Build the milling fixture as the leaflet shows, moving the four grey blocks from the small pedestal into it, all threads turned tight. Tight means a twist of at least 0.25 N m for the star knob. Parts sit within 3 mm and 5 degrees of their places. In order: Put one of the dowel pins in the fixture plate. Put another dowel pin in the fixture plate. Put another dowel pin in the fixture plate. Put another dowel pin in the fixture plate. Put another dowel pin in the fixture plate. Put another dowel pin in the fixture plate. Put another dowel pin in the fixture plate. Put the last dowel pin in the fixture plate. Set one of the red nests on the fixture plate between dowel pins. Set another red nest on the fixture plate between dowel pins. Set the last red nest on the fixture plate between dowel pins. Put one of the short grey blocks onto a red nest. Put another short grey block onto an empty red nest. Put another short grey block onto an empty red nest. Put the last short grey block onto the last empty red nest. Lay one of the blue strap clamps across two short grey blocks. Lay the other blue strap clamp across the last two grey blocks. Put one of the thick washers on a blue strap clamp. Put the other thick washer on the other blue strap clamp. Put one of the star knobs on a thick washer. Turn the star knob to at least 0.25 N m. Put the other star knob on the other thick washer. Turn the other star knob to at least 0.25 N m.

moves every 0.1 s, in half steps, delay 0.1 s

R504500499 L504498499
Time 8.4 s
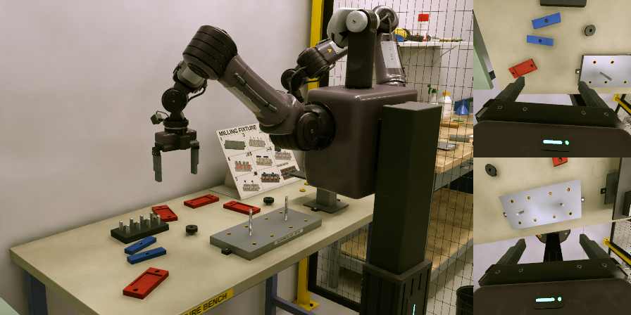C514 R546586625500600500575500566110e616488650 L460596575500600500575500566110e488507508

R504496499 L504494499
R504484499e498486500 L502484500e499484504
R502470500e496470501 L502470500e497470505
R504460499e496460501 L504458499e497460505
R504450501e502458498 L504450499e501456504
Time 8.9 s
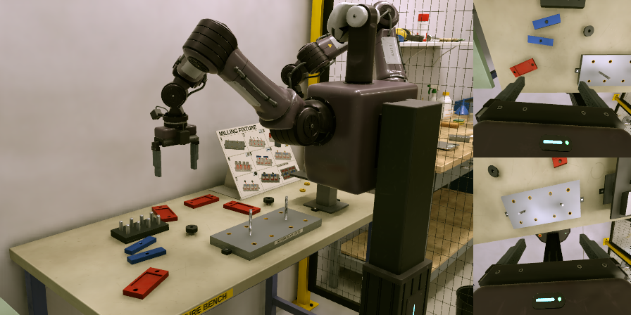C514 R546579625500600500575500566110e616482649 L460589575500600500575500566110e488502507

R504450501e502458498 L504448499e503456504
R504456499e498460500 L504454499e499458504
R504458499e496460501 L504456499e499458504
R502458500e498460500 L502458500e499458504
R502460500e498460498 L502460500e499458504
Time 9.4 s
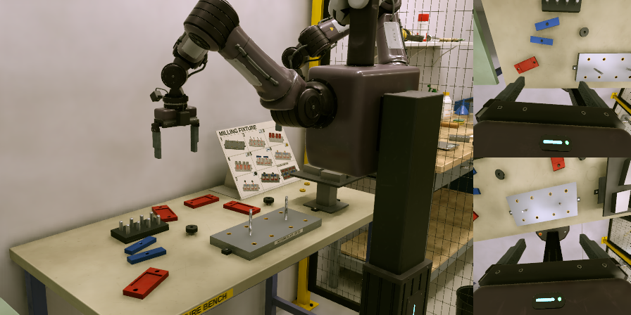C514 R546567625500600500575500566110e617471649 L460578575500600500575500566110e489490507

R504460499e496460499 L504460499e497460505
R504460499e496460501 L506458499e497460505
R504460499e496460501 L504460499e497460505
R504460499e496460501 L504460499e497460505
R504464499e494460501 L504462499e497460505
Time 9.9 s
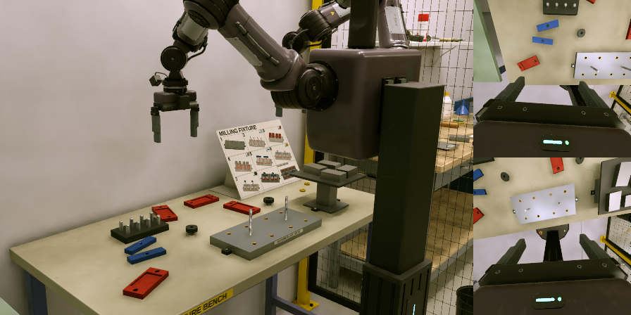C514 R546556625500600500575500566110e617460649 L460567575500600500575500566110e489479507

R504472499e491462504 L504470499e495462505
R504484501e491476504 L504484499e495476505
hold
hold
hold
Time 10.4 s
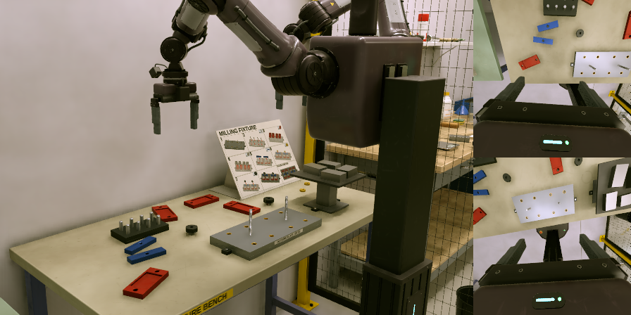C514 R546553625500600500575500566110e616455650 L460563575501600500575500566110e488474508

hold
hold
hold
L500498498
L497498494502496500500
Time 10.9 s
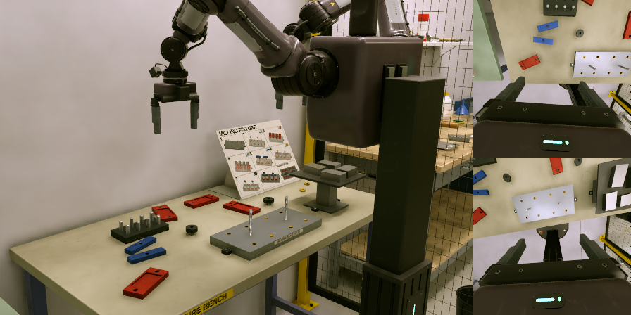C514 R546553625500600500575500566110e616455650 L460563575500600500575500566110e488474507

L494498491504494499500
L491498485504492501500
L488498482506490501500e505508483
L488500480508488499500e506510479
L486502478508488499500e504518477
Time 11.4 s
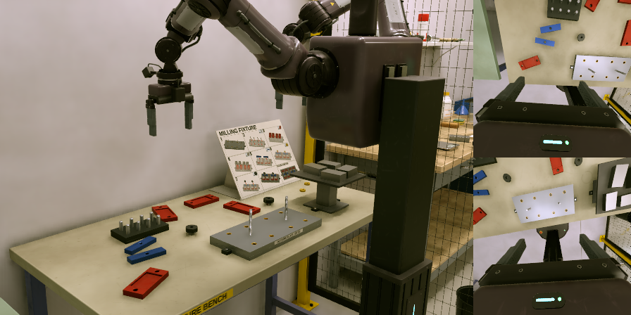C514 R546553625500600500575500566110e616455650 L457563571501600505569496572110e489477502

L485506476507486497500e503524473
L485510476509484496500e503526471
L487514476511484496500
L489518476511484494500
L492524479513486494500e500542469
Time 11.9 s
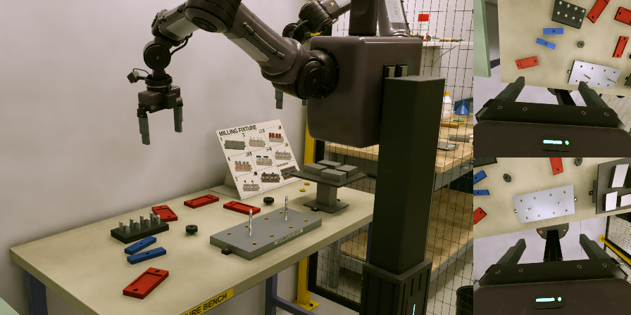C514 R545553625500600500575500566110e616455650 L452567565504599515557485580110e491485492

L495528485513486494500e497550472
L498532490513488492500e494552477
L504538497512490490500e490554481
L507542505512492488500e487558486
L510544512512494488500e484562491
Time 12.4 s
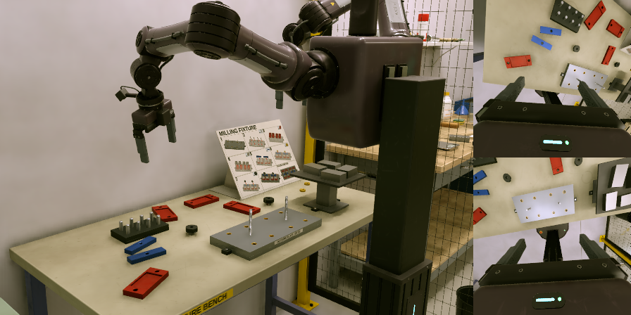C514 R546553625500600500575500566110e616455650 L451579563512595529546468583110e490499486

L514544522510496488500e481562495
L520544529510500490500e480556504
R504500499 L523546534508502490500e478554510
L524542542506504491500e471554520
L525540546504508491500e466548527
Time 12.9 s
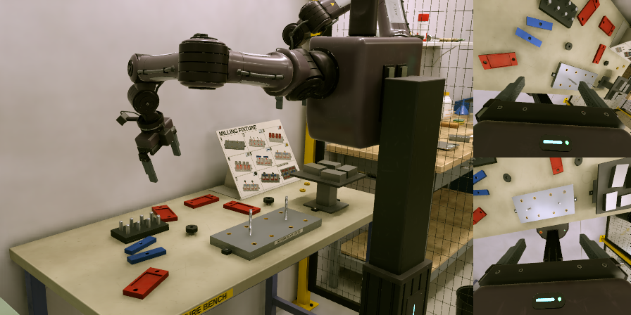C514 R545553625500600500575500566110e616455650 L456591573522590536543457580110e484515487

L525536546503510493500e465538533
L527534546501512496500
L523528547500514498500
L522526541496514501500e467526543
L517522537494514503500e470514544
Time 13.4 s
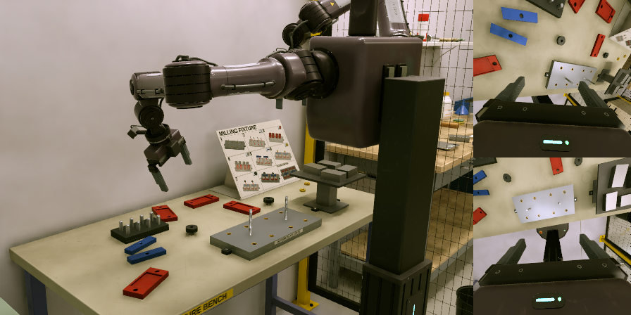C514 R545552625500600500575500566110e616455650 L461600585529590532551457574110e476523497

L510516533493514505500e470500546
Re496502499 L505512526491514508500e472482548
L498510521492514510500e476474545
L490506514490514512500e477476543
L485504507488512514500e483476542
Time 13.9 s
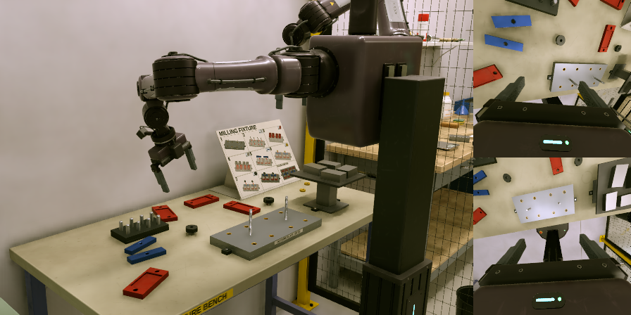C514 R546553625500600500575500566110e616454650 L460604591525595521564468570110e469519509

L480498502489510516500e487470537
Re498500498 L477494498489510516500e489466537
L473494495488508514500e490470536
L470490491488506514500e494472532
L470486489488504514500e497464525
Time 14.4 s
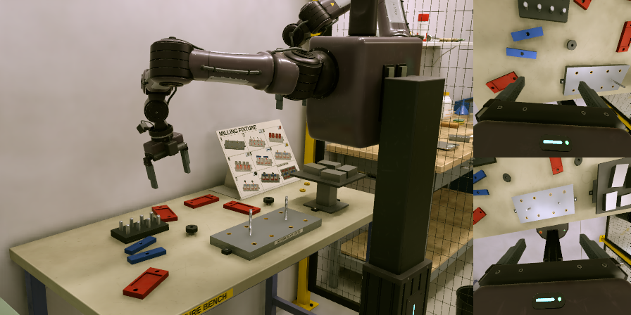C514 R545553625500600500575500566110e616455649 L452602590513599509573485567110e467511517

L472486489490504514500e498468523
L473486489492502514500e500472520
L475486488492502512500e499478518
L480486490494502509500e501480514
L484488491495500507500e501482514
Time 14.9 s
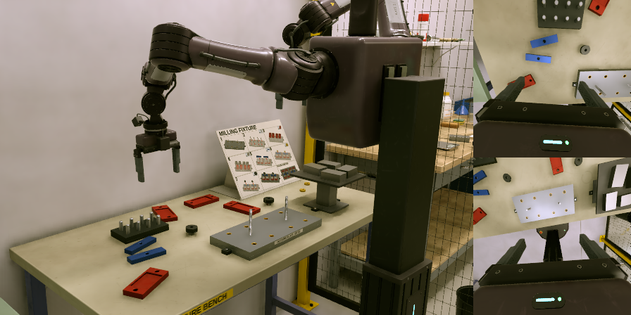C514 R545553625500600500575500566110e616455649 L444599587503600502575497566110e467504521

L489492494497500507500
L495494497497500505500
hold
hold
hold
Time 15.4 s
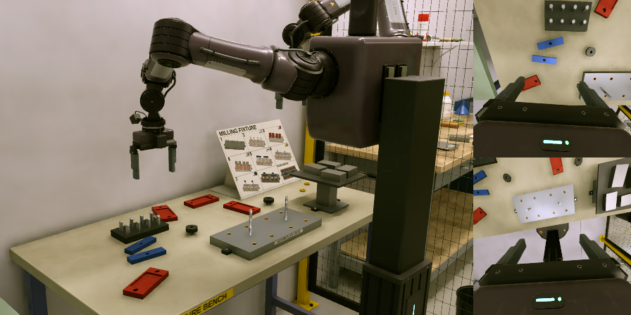C514 R545553625500600500575500566110e616455649 L443598587500600500575500566110e467503522

hold
hold
L506496499
L508496499
L506496499
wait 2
B500499498
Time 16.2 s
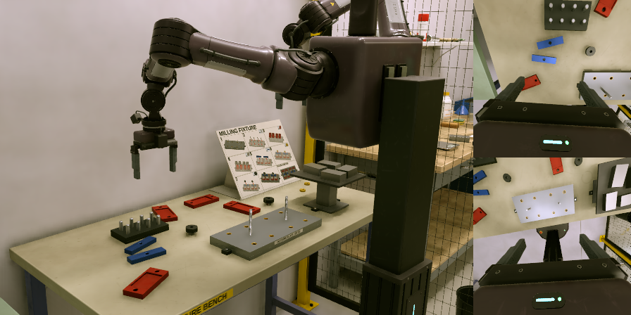C514 R545553625500600500575500566110e616455649 L443598586500600500575500566110e467503521

B500497489
B500493474
B499489458
B499485445
B499482436
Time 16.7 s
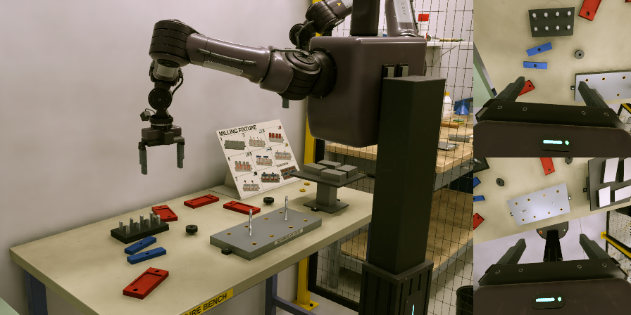C514 R559553634500600500584500555110e631455649 L452598611500600500584500555110e467503539

B499481432
B499482433
B499483438
B499486446
B499489459
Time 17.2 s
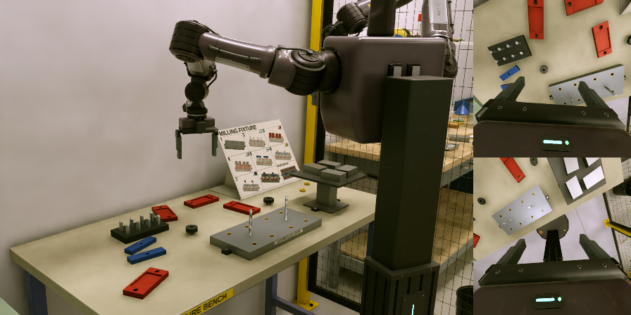C514 R583553645500600500594500535110e657455642 L473598645500600500594500535110e472503575

B499493474
hold
hold
hold
hold
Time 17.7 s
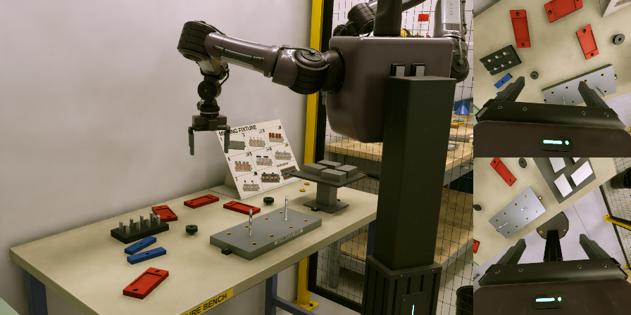C514 R587553646500600500595500531110e662455640 L478598651500600500595500531110e475503582

hold
hold
hold
hold
hold
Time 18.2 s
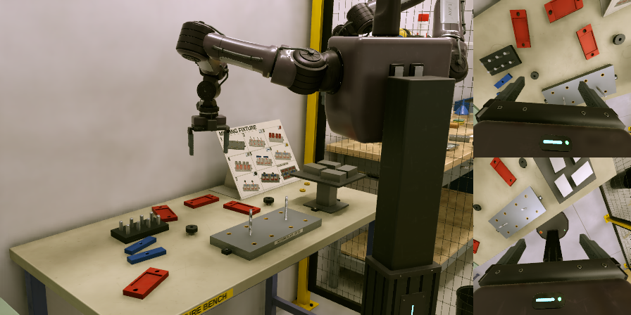C514 R588553646500600500595500531110e662455640 L479598651500600500595500531110e475503582

hold
R504516497500502500500 L491510494500502500460
R506538499500504500500 L479524488500504500460e493528493
R509558502500508500500 L468538482500504500460e490542488
R509572506500518500500 L455550476500506500500e492538487
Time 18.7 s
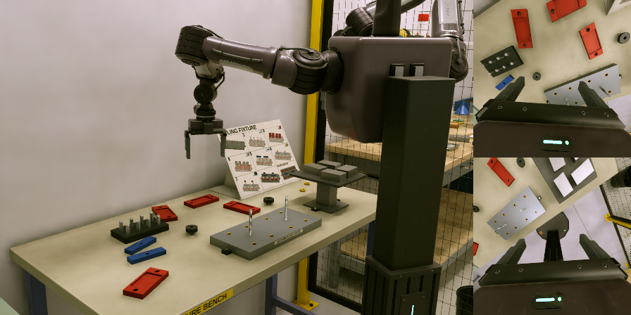C514 R588560646501600500596500528110e659456644 L474603649500600500596500529099e473508580

R517586513500538500500 L444560474500508500460e494538489
R528592519500558502500 L437568469500508502460e494544489
R537584526500578502500 L437570467500510502460e494542491
R542570531502592500500 L437570467502510502500e498534498
R545556534502598500500 L437570467502508500500
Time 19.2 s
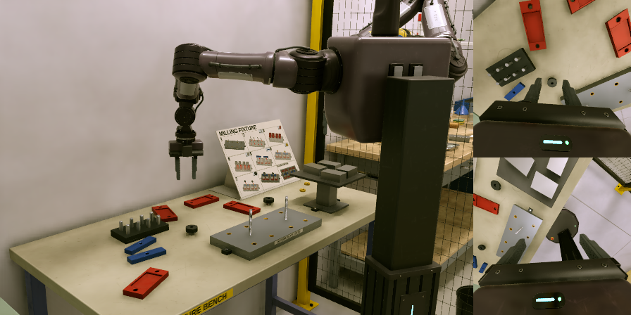C514 R595583652501600500595499468110e655467658 L456622641500600500598500521030e472519576

R545540532500598502500 L437568467500508500500
R545528532500598502500e548552538 L440562471500510502500
R545522534500600500500e559568542 L448556473500508502500e504534522
R545516534500600500500e556560528 L459544479502506502500
R545512534502600500500e556554518 L470532483
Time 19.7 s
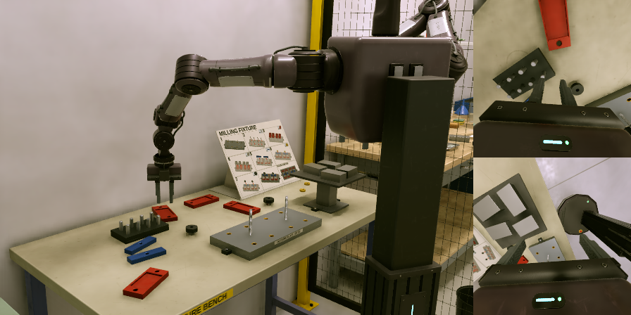C514 R608592663500600500520500402110e670481667 L439640633500600500599500513030e472526581

R543508533502600500500e555550512 L480520490500502500500
R545506532500600500500e549538501 L488512492500502500500
R545502534500602500500 L497504494
R545500534500602500500
R543498535500602500500
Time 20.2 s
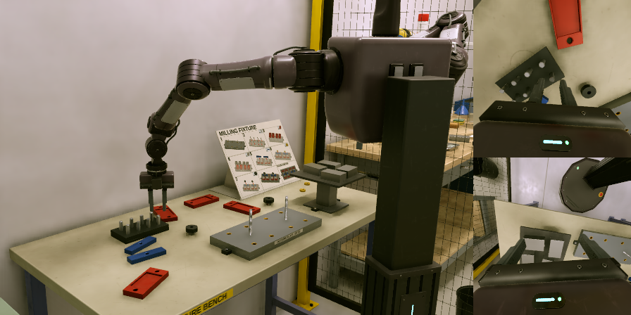C514 R618593672500600500437500422110e685492667 L437643632501600500599499512030e473528582

R543500535500602500500e534514488
R543500537500602500500
R545498534500600498500
R545498534500600498500
R545500534502602500500
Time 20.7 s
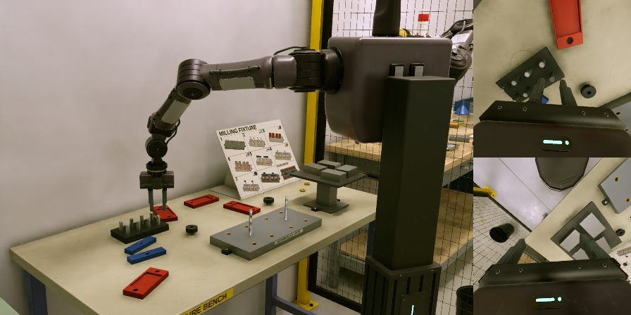C514 R629593682500600499400500507110e696497663 L437643632500600500599500512030e473528583

R545500534502602500500e524514487
R545500534500602500500e520510488
R545498534500602500500e518512488
R545498534500602500500e515518491
R543498535500602500500e515514491
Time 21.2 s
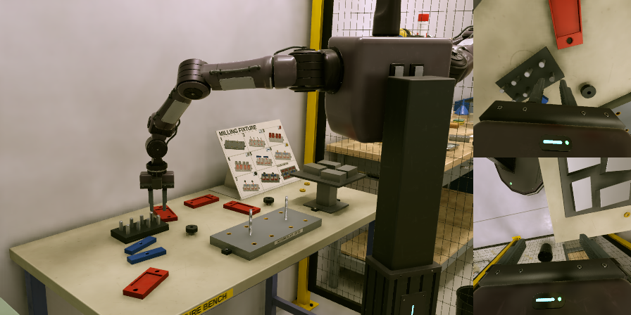C514 R642593693500600500459500591110e703502658 L437643632500600500599500512030e473528583

R545500534500602500500e509512494
R545500534500602500500e509510494
R543500535500600500500
R543502533500600500500
R543506533500598500500
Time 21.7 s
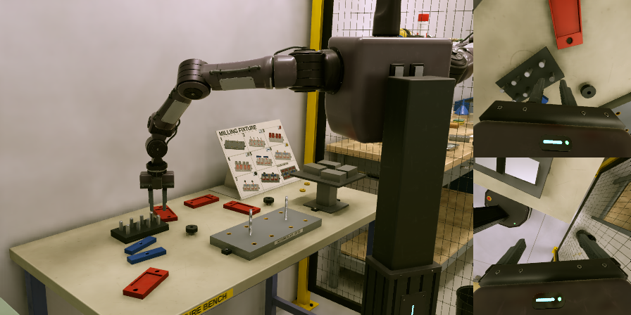C514 R653593702500600500544500590110e707506655 L437643632500600500599500512030e473528583

R540512531500590500500e497506505
R536518528500580500500
R528516521502566500500
R523512514502552500500
R516508509500534500500
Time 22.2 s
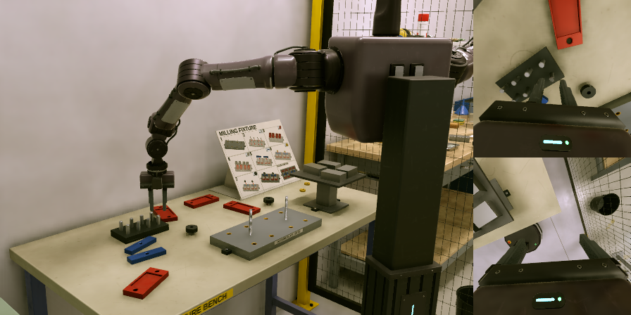C514 R662598710500600500593500537110e708508655 L437643632500600500599500512030e473528583

R511506504500520500500
hold
R502498500500502500500
hold
hold
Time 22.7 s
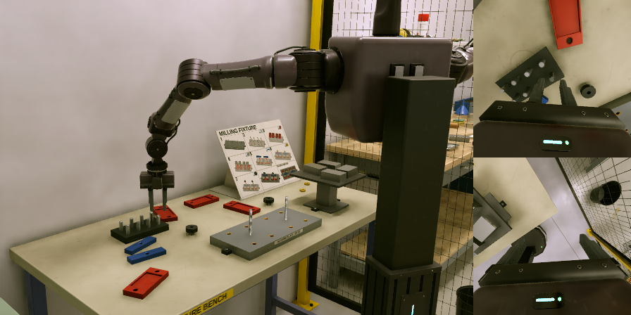C514 R662598710500600500595500531110e708509656 L437643632500600500599500512030e473528583

hold
hold
R503498495
hold
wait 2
L502510498
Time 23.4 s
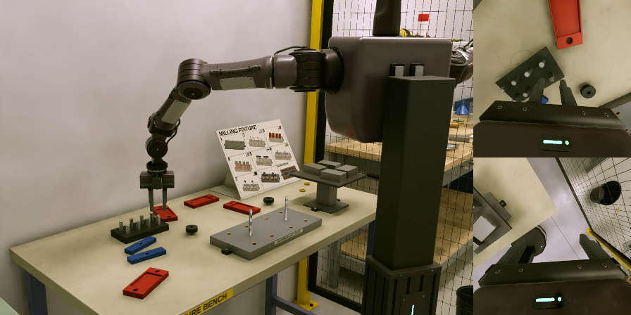C514 R662598710500600500595500531110e708509655 L437643632500600500599500512030e473528583

L502524498
R502500498 L502538498
L502544498
L502532498
L502516498500500502500
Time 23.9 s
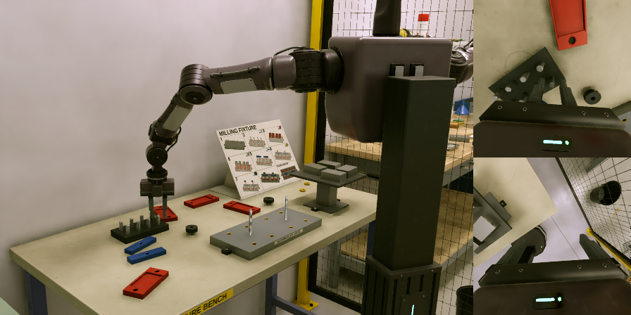C514 R662598710500600500595500531110e708509655 L437652632500600500599500512030e475534587

L502504498
hold
hold
hold
hold
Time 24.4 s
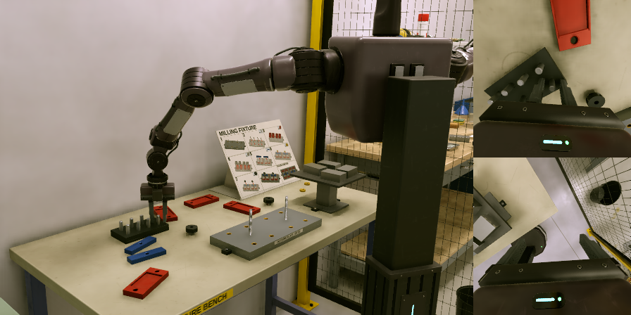C514 R662598710500600500595500531110e708509655 L437653632500600500599500512030e475534587

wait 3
L500498498
hold
hold
L504498499
L504498499500500500470
hold
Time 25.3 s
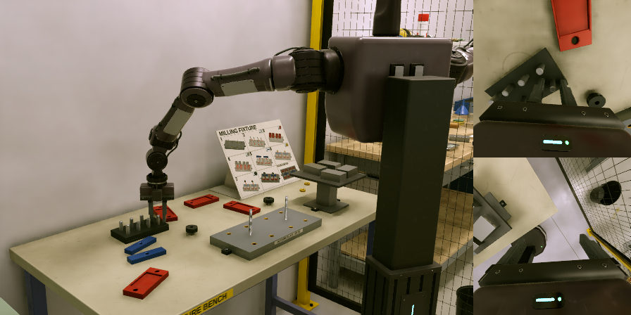C514 R662598710500600500595500531110e708509655 L437653632500600500599500512030e475534587

hold
hold
hold
hold
hold
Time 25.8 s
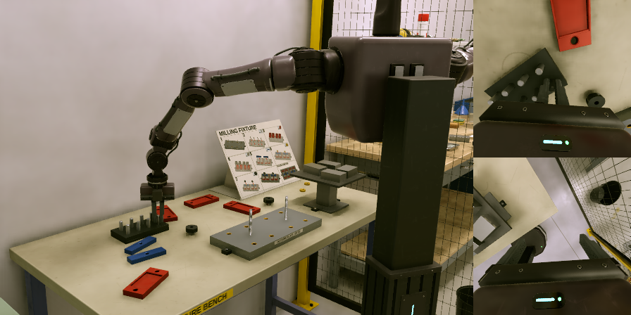C514 R662598710500600500595500531110e708509655 L437653632500600500599500512010e475534587

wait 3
L502480498
L502460498
L504440499
L516432501
L549442509
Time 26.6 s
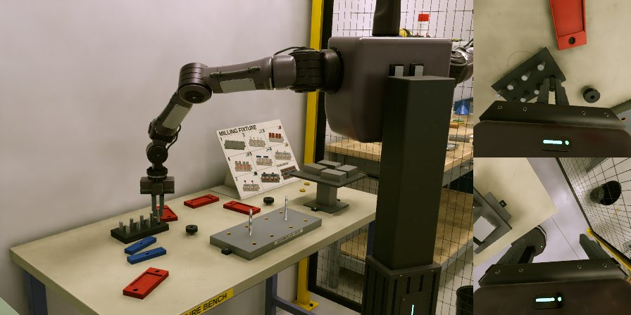C514 R662598710500600500595500531110e708509655 L437644632499600500599501512010e473528581

L583462517e494478481
L600480524e497486496
L604494525e499496508
L604502523e501502516
L606502523e502504524
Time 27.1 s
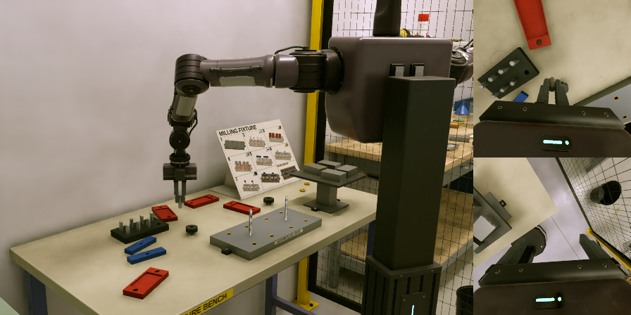C514 R663598710500600500595500531110e708509655 L464637639499600500599501512010e472524578

L606502525e504504534
L606504525
L604504523
L606502523
L606502525
